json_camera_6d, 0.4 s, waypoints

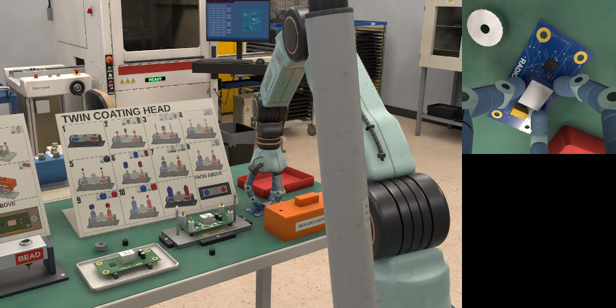R 97 124 1372, 1 96 29, -54 -24 81, 33, tips 0 -24 146, 21 12 146, -22 13 146. Base. Camera 1394, 0 -96 -29
{"arm": {"position": [0.097, 0.124, 1.372], "rotation": [-0.844, 0.161, -0.511, -0.536, -0.240, 0.809], "gripper": 0.033, "thumb": [0.000, -0.024, 0.146], "index": [0.021, 0.012, 0.146], "middle": [-0.022, 0.013, 0.146]}, "base": [0.000, 0.000, 0.000]}

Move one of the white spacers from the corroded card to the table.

{"arm": {"position": [0.097, 0.120, 1.371], "rotation": [-0.845, 0.161, -0.511, -0.535, -0.237, 0.811], "gripper": 0.039, "thumb": [0.000, -0.027, 0.147], "index": [0.023, 0.013, 0.146], "middle": [-0.023, 0.014, 0.146]}, "base": [0.000, 0.000, 0.000]}
